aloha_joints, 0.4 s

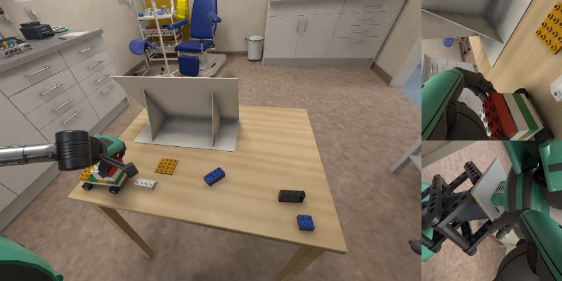R joints 52 61 -22 133 136 -107 -106, 270 -160 240, 5 47 -88, -99 11 0, 76, tips 15 1 124, 24 92 125, 6 92 125, -10 40 66, -21 39 60. L joints 47 108 -58 137 33 -64 59, 391 457 92, -8 48 -88, -99 -17 -1, 58, tips 15 -11 124, 24 -83 126, 6 -83 125, -10 -43 56, -22 -42 51. Torso joints 179. Base. Head 20 32. Camera 174 30 488, 68 29 -68, 33 -94 -7
[0.819, 1.885, -1.017, 2.398, 0.571, -1.115, 1.031, 0.60, 0.015, -0.011, 0.124, 0.024, -0.083, 0.126, 0.006, -0.083, 0.125, -0.010, -0.043, 0.056, -0.022, -0.042, 0.051, 0.910, 1.072, -0.380, 2.316, 2.367, -1.868, -1.850, 0.79, 0.015, 0.001, 0.124, 0.024, 0.092, 0.125, 0.006, 0.092, 0.125, -0.010, 0.040, 0.066, -0.021, 0.039, 0.060, 0.179, 0.000, 0.000, 0.000, 0.349, 0.550]

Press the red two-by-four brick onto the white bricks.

[0.806, 1.867, -1.031, 2.389, 0.545, -1.112, 1.046, 0.45, 0.018, -0.043, 0.118, 0.023, -0.066, 0.123, 0.005, -0.068, 0.122, -0.010, -0.043, 0.056, -0.022, -0.042, 0.051, 0.918, 1.065, -0.387, 2.312, 2.365, -1.870, -1.844, 0.79, 0.015, 0.001, 0.124, 0.024, 0.092, 0.125, 0.006, 0.092, 0.125, -0.010, 0.040, 0.066, -0.021, 0.040, 0.059, 0.179, 0.000, 0.000, 0.000, 0.347, 0.552]
